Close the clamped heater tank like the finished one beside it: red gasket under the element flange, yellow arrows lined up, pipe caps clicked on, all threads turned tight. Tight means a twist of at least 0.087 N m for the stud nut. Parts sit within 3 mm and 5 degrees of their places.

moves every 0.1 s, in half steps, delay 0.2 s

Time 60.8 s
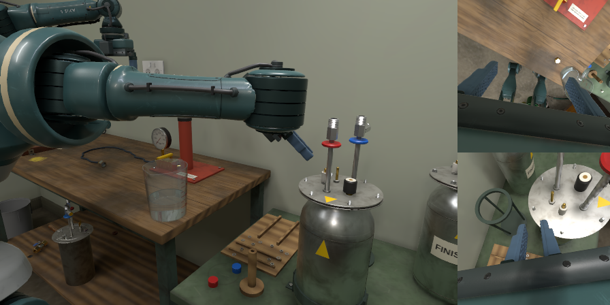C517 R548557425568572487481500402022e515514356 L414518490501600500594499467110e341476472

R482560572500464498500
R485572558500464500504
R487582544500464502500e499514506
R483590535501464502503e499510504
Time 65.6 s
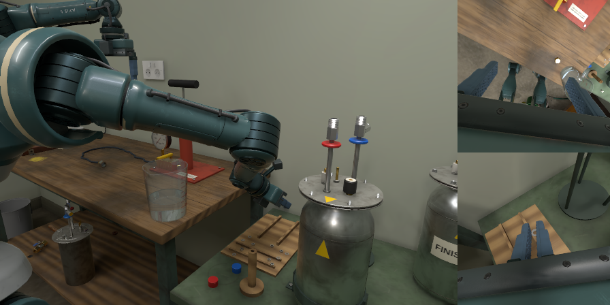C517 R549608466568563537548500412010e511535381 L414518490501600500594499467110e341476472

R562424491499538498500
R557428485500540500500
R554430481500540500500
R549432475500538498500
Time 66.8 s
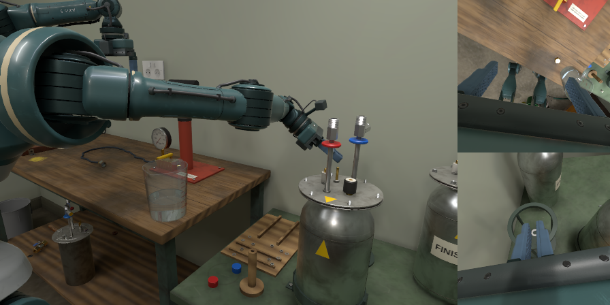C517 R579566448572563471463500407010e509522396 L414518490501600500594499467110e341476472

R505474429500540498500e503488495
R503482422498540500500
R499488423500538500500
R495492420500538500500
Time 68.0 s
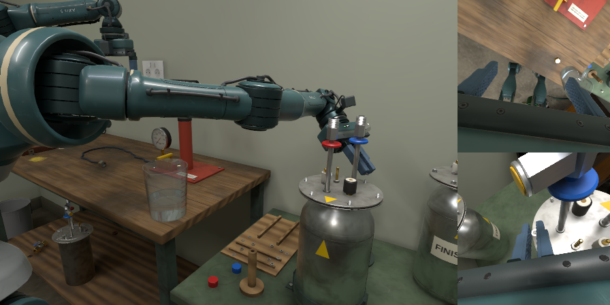C517 R578562406532563429409500459010e512520388 L414518490501600500594499467110e341476472

hold
R502510499
R501518496
R500522498
R500520500
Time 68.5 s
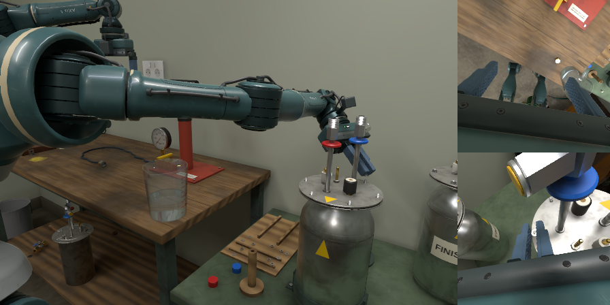C517 R578562406531563429409500459010e512521389 L414518490501600500594499467110e341476472

R500512500
hold
hold
R500502500500500500510
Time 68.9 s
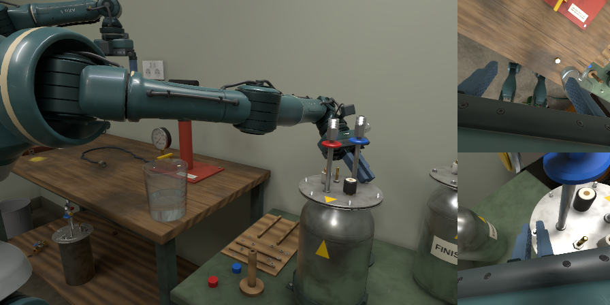C517 R578566406532563429409500459010e512522389 L414518490501600500594499467110e341476472

R500502500500500500508
hold
hold
R500492500
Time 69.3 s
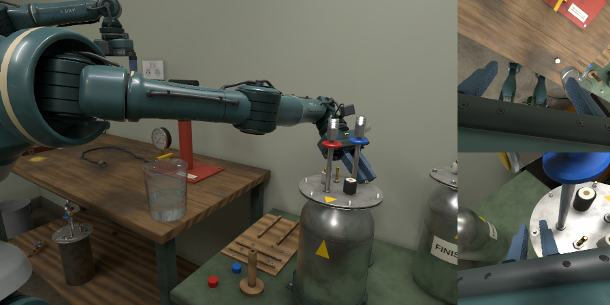C517 R578566406532563429409500459018e512523389 L414518490501600500594499467110e341476472

R501476502502498500500
R503466521504492501500
R505468553505482503500
R507482586507474506503
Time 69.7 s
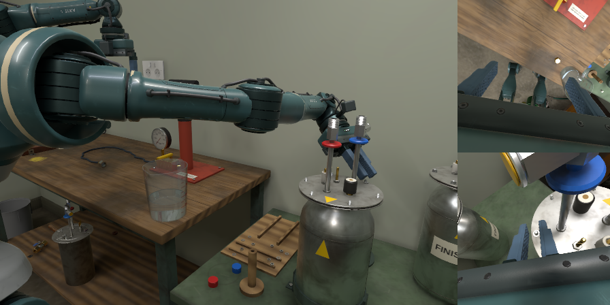C517 R578563406533563430409500458018e512522388 L414518490501600500594499467110e341476472

R505500604509470506500
R487522602507470504508
R465542584505474503500
R447562555503480503505e503522488
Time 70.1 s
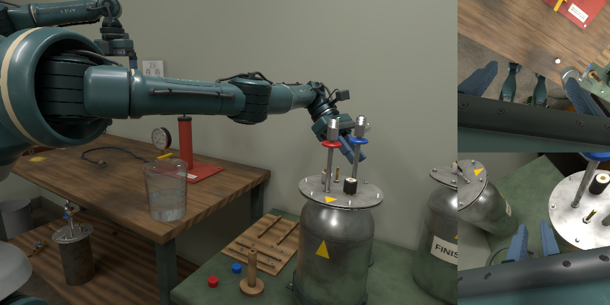C517 R579561426543569441419500441025e509519398 L414518490501600500594499467110e341476472

R433576520502486500500
R429582497501488502504
R428586490503486505500
R434590494505484505504
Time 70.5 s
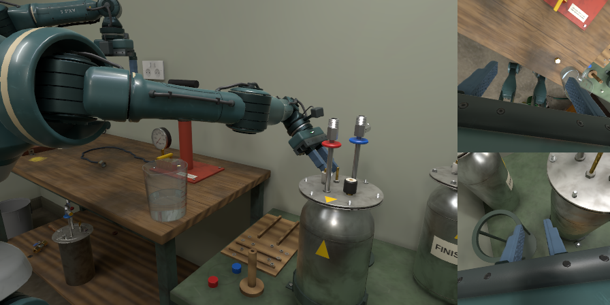C517 R566574435550570449428500430036e508524397 L414518490501600500594499467110e341476472

R438594499506480508500
R443596504506474510500
R447598507507472512500
R450602510507472512500
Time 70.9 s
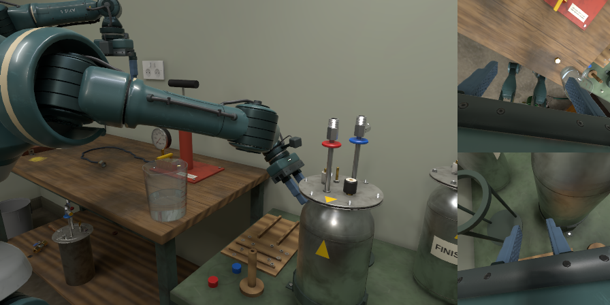C517 R552594435553574459439500421040e510531387 L414518490501600500594499467110e341476472

R456604512507470512500e493526494
R462604513505470514500
R470600511503472513500
R480586507504478509500
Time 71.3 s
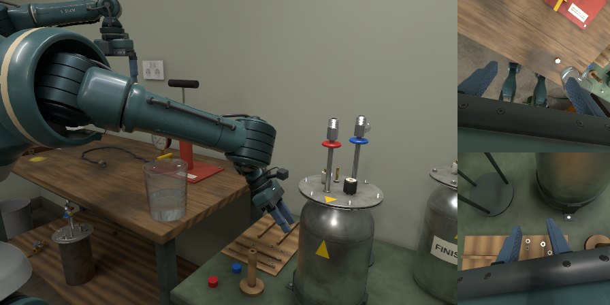C517 R542616437554580475458500409040e509538384 L414518490501600500594499467110e341476472

R491564504503484505500
R498538501501490504500
R498516501501496502500
hold
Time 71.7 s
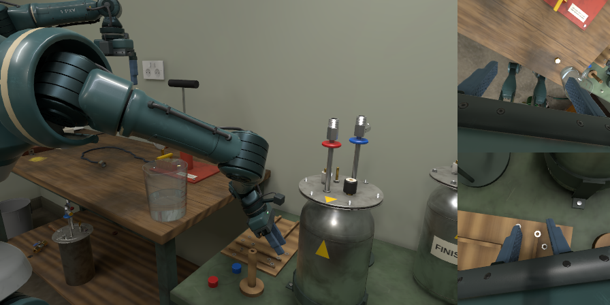C517 R538633439553583484472500404040e506545385 L414518490501600500594499467110e341476472

hold
hold
R500504498500500500491
R500510498500500500482
R498514500
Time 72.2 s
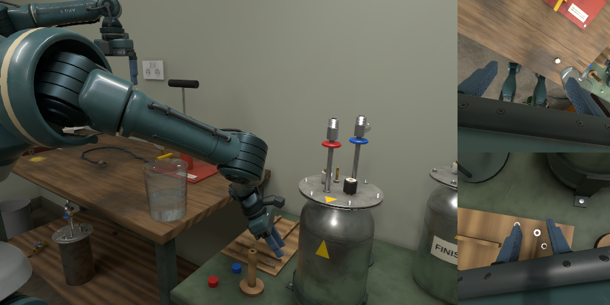C517 R538634439552584485472500404040e506545385 L414518490501600500594499467110e341476472

R498516500498500500488
R498518500
R498518500500500500500
R500510500
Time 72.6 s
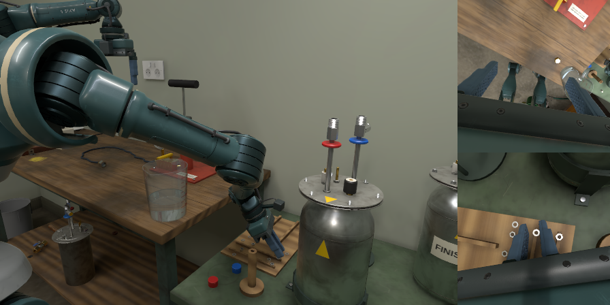C517 R538637438552584485472500404018e505547386 L414518490501600500594499467110e341476472

hold
hold
R500500500500500500482
hold
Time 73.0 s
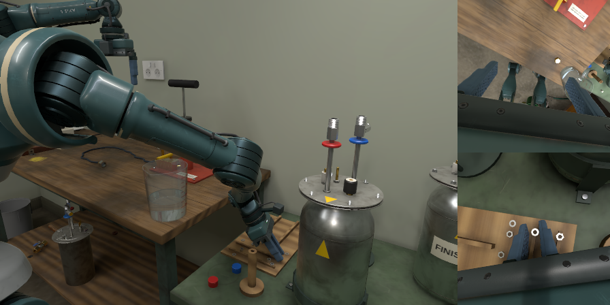C517 R538639438552584484472500404018e504548387 L414518490501600500594499467110e341476472

hold
hold
hold
hold
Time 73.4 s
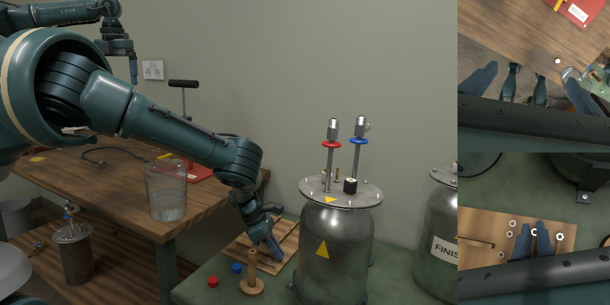C517 R538639438552584484472500404010e504548387 L414518490501600500594499467110e341476472

R500484500
R498464500
R496442493
R492428484
R486416474
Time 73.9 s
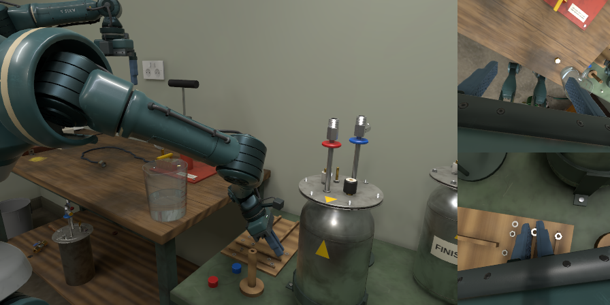C517 R538634438552584485472500404010e505546386 L414518490501600500594499467110e341476472

R480408464500496500500
R478408457500494500500
R477410453500496502500
R477412451500496502500
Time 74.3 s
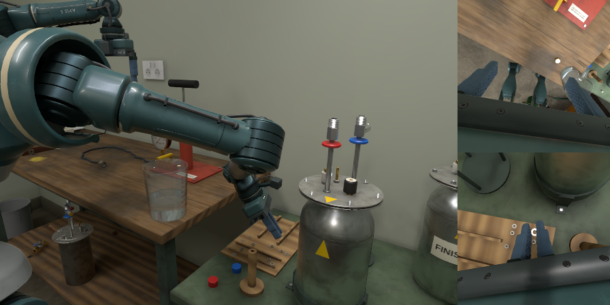C517 R534615432553584486475500403010e511536375 L414518490501600500594499467110e341476472

R478412449
R480412448
R483412444498502500500
R488412441498506500500
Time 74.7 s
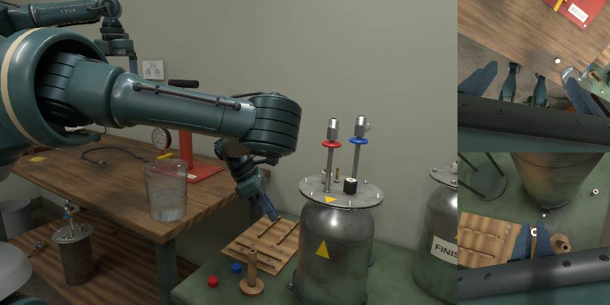C517 R529595421553584488478501402010e514525361 L414518490501600500594499467110e341476472

R494412441500512500500
R503414439500518502500
R511416439500524502500
R526422438498530500500
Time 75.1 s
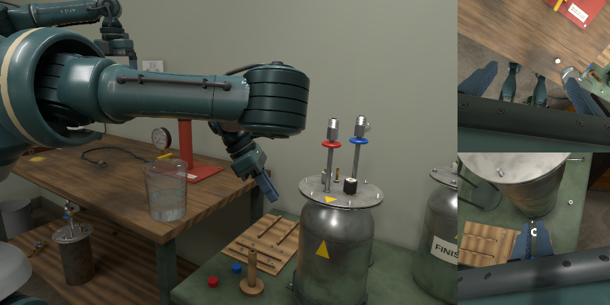C517 R527576409553584485472501404010e513514347 L414518490501600500594499467110e341476472

R542434438498532500500
R562460450500532500500e488492472
R573490463500528500500
R557514479498520500500
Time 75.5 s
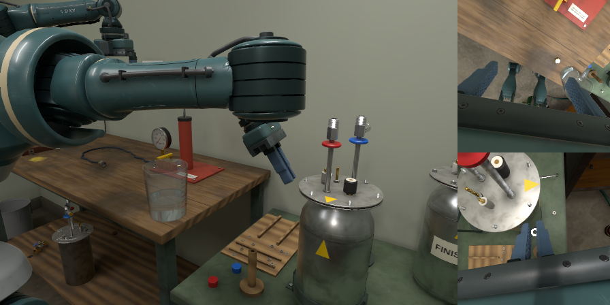C517 R534560395548584474452500412010e509507336 L414518490501600500594499467110e341476472

R531526491499510498500
R511520499500504498500
hold
hold
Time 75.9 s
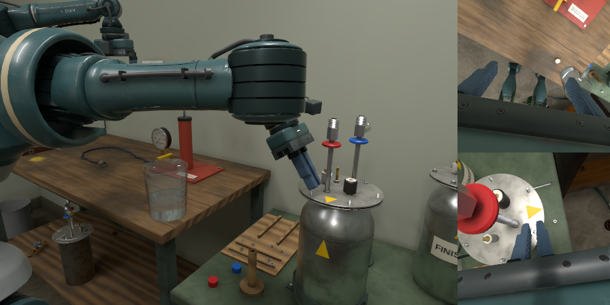C517 R544563391544584468441500419010e509507335 L414518490501600500594499467110e341476472

hold
hold
R500510500
R500518500
R500514502
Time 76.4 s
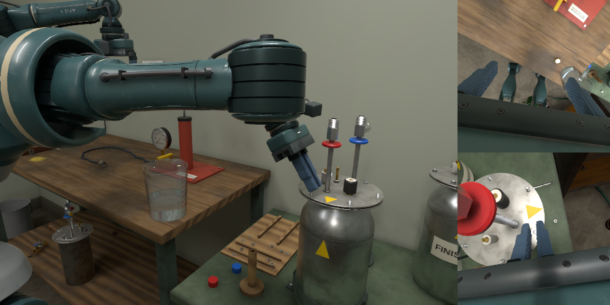C517 R544563391544584468441500419010e509507335 L414518490501600500594499467110e341476472

hold
hold
R500502500
R500502500500500500510
R500502500500500500508
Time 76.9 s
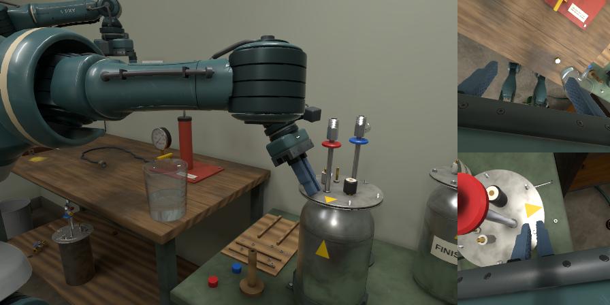C517 R544566391544584468441500419010e509508336 L414518490501600500594499467110e341476472

hold
hold
R500500500
R500486500500498500500
R499470504500496500500
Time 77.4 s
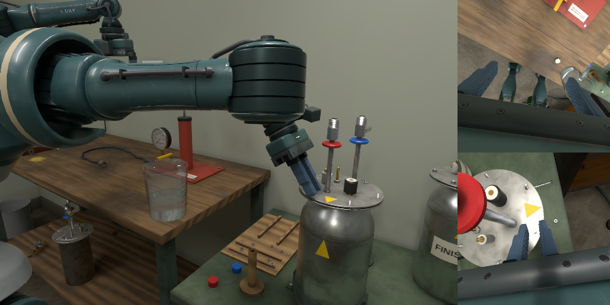C517 R544566391544584468441500419018e509508336 L414518490501600500594499467110e341476472

R491468512499486498500
R482474522497476497500
R473486534497470495500
R465496543497466495500
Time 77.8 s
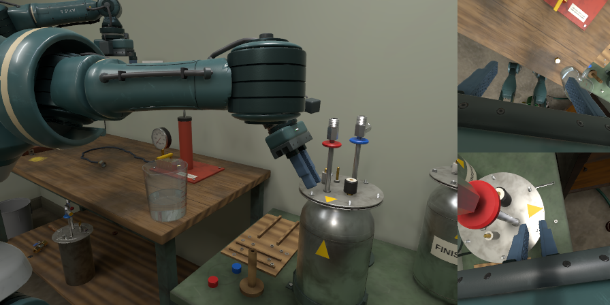C517 R543561393546583470445500416018e509507335 L414518490501600500594499467110e341476472

R461506548498464493500
R463512550498464493503
R465520551499464496500
R468526552499464496505
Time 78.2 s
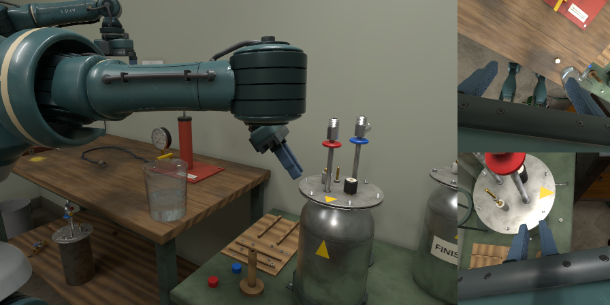C517 R536559401556580481468500405018e510508338 L414518490501600500594499467110e341476472

R475532551499462496500
R479538550501462496500
R484544548501464496500
R488550547501464496505
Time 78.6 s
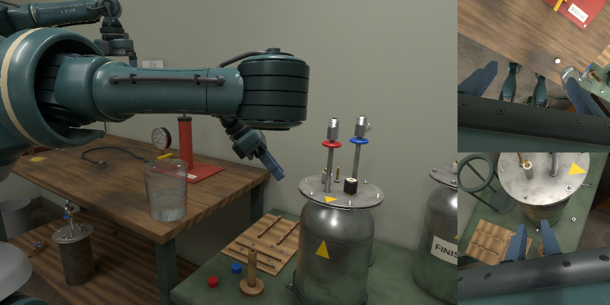C517 R529565413563578496495500400023e512511343 L414518490501600500594499467110e341476472

R493556546501464496500
R497558545501462496503
R501562546501462496500
R501564546503464497500
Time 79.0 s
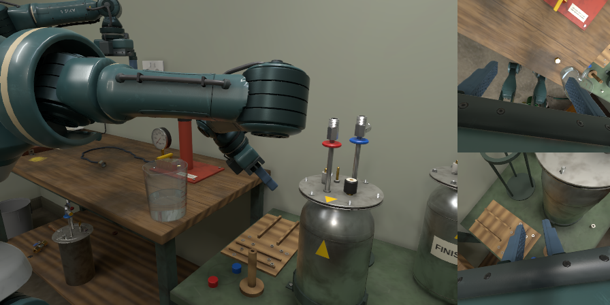C517 R526576423564576514522500402028e513514346 L414518490501600500594499467110e341476472

R501566548502464499500
R501566548502462499505
R498566549503462497500
R496564550503464497500e502524532
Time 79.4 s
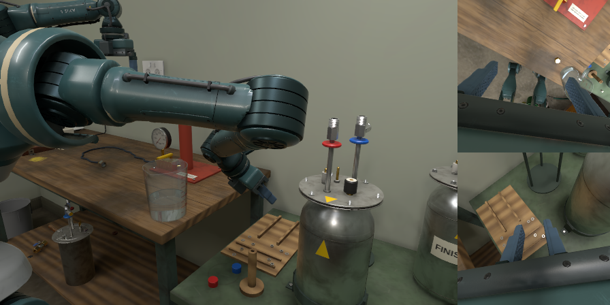C517 R527590433559574532548500412031e514518350 L414518490501600500594499467110e341476472

R495562552503464497500e502524533
R492558556505462497503e498532533
R488560555505464497500
R486556556505464497500
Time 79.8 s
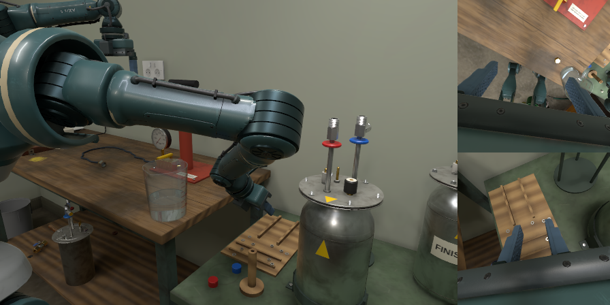C517 R526603445550571549570500429036e514524356 L414518490501600500594499467110e341476472

R484556558505464497500
R484556558505464497500
R482554555505464497500
R481554553506464500500
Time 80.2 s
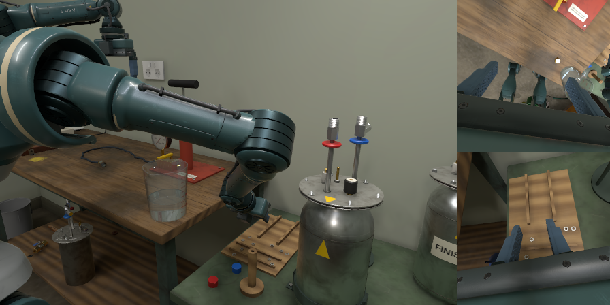C517 R523616457536568564587500451039e513533364 L414518490501600500594499467110e341476472

R482554547506464500500
R484550539504468499500
R487540526504476499500
R493528513504484501500
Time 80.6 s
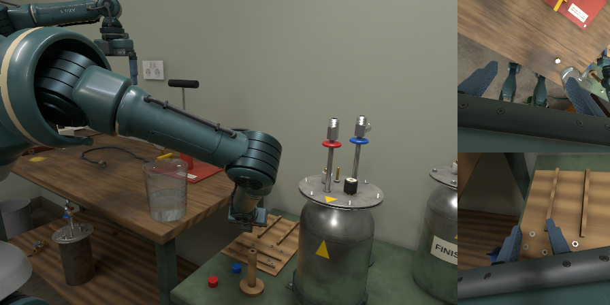C517 R520628469518565574597500476039e509543372 L414518490501600500594499467110e341476472

R500516502502492500500
hold
R500500500
hold
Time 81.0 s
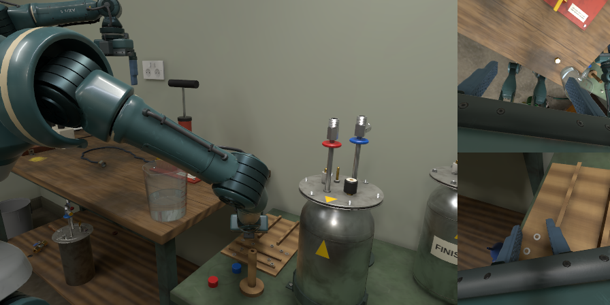C517 R518635472508563577599500489039e504552373 L414518490501600500594499467110e341476472

R500500500500500500476
hold
hold
hold
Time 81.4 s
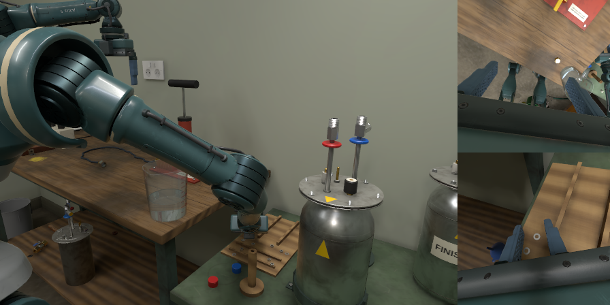C517 R518635472508563577599500489029e504552373 L414518490501600500594499467110e341476472

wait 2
R500502500
R499504498
R499506498498500500500
R498506500
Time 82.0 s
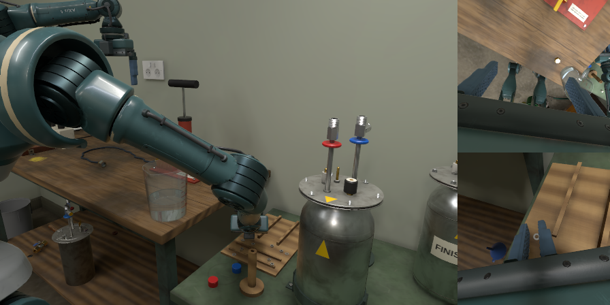C517 R518635472508563577599500489015e504553373 L414518490501600500594499467110e341476472

R500508502
R498516500
R500520498
R500514498
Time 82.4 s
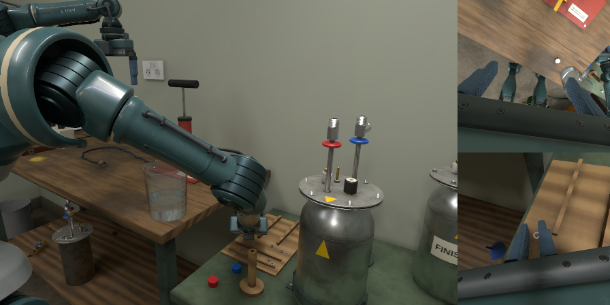C517 R518637472508563577599500489015e503553373 L414518490501600500594499467110e341476472

hold
hold
R500502498
R501500496
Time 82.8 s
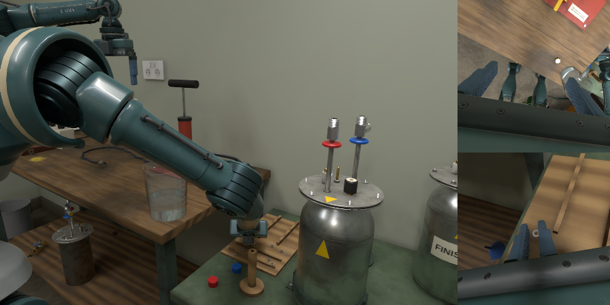C517 R518639472508563577599500489015e502556373 L414518490501600500594499467110e341476472

hold
hold
R502502500
R502504500500500498484
hold
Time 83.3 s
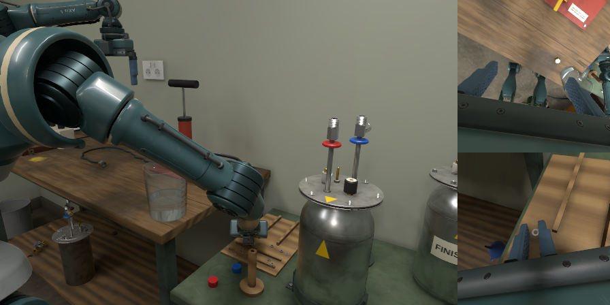C517 R518639471508563577599500489015e502556373 L414518490501600500594499467110e341476472

hold
hold
hold
hold
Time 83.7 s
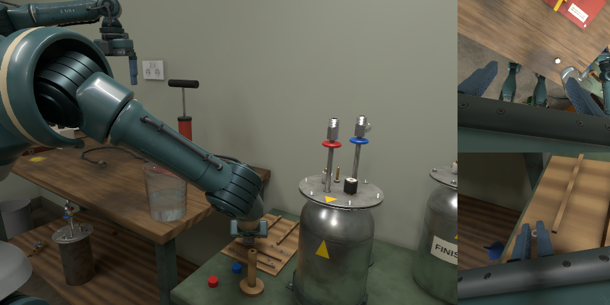C517 R518639471509563577599499489010e501556373 L414518490501600500594499467110e341476472

R499486498
R499464496
R498436485500504500500
R491422469500506502500
R487412453500506502500
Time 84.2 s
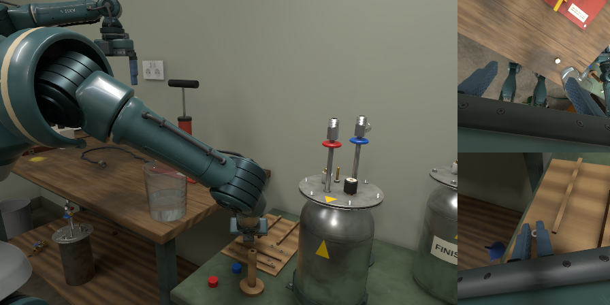C517 R518635471509563577599499489010e504552372 L414518490501600500594499467110e341476472

R484408447500508500500
R486408441500508500500
R489408437500506500500
R491410436502506500500
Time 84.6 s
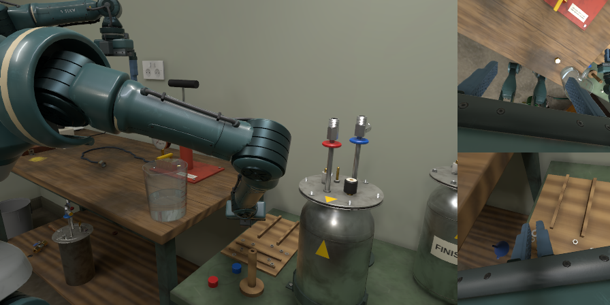C517 R515617462513563576599499484010e513533363 L414518490501600500594499467110e341476472

R494412433502506500500
R499414430500506502500
R503416429500504500500
R507422423500502500500
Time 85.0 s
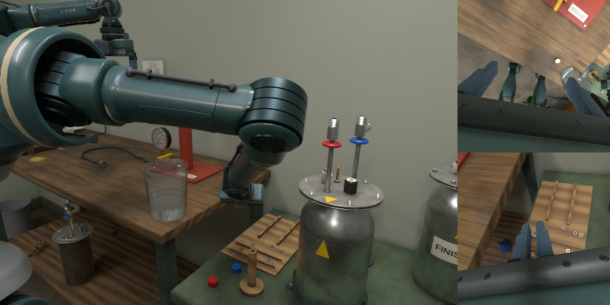C517 R513597447517563576598499479010e513517347 L414518490501600500594499467110e341476472

R512426419500502500500
R521430417502502500500
R526438414
R532444413
